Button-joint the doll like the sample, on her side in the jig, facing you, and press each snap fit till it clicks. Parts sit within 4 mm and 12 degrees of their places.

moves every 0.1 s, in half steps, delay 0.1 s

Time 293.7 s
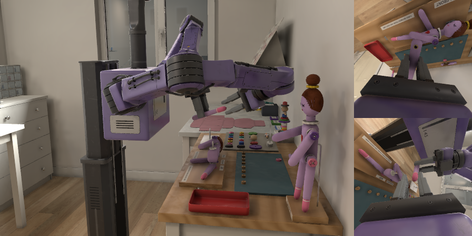C510 R540544528435550557466414537027e504510457 L523556549525594478567499575022e516468636

R522502396448500440500 L501528478520548509500
R523512394446500439500 L502540470527566514500
R526516393446500439500 L505546465529578519500e586572444
R525534400451498443500 L506548463527584523500e586586440
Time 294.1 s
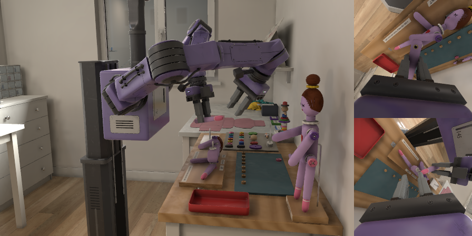C510 R545545510461585535439448560027e494503451 L524561545513598485586496550022e525473631

R522558411457500450500 L504546462524586524500e576592438
R517586427461500459500 L503546464519584526500
R514606438467500466500 L504546467515578526500
R512602453476500474500e475550472 L502542475510562522500
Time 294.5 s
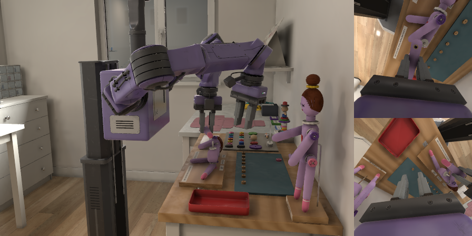C510 R548556494489599510429485569027e484505445 L524569538493600498600507500022e539489620

R508578468484500482500 L503532484504540515500
R506546483490500489500 L500520491501522507500
L499510497
R500504500
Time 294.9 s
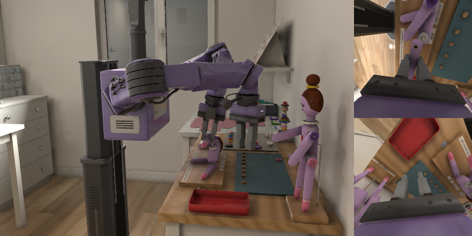C510 R550569488500600500428500570027e481512441 L525575535484599505596517476022e544499613

hold
hold
hold
L506502505501500503500
L513504510
